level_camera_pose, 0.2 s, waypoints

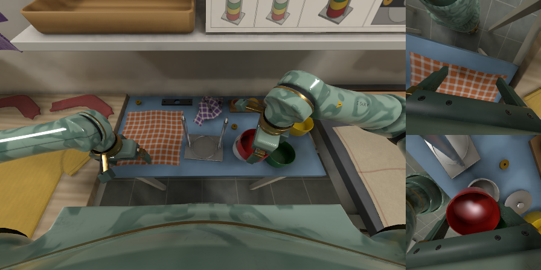R 164 389 178, 1 100 1, 39 -1 92, 101. L -250 459 148, 0 100 -1, -100 0 -6, 110. Base. Camera 505, 0 88 48, 100 0 0
R541597295501600501539499592101 L437615287500600499400500494110 B500500500

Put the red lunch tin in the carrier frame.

R531597291500600501539499592097
